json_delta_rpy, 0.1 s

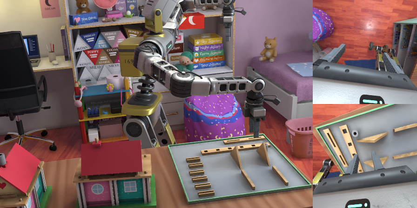R 522 -318 913, 1 1 -100, 36 -93 0, 37. L 363 420 1151, 0 0 -100, 0 -100 0, 110. Base. Camera 518 -1765 1608, -25 90 -36, 97 24 -6

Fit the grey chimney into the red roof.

{"right": {"position": {"x": 12.9, "y": 9.6, "z": -8.8}, "rotation": {"roll": -0.1, "pitch": 0.2, "yaw": 0.1}}}
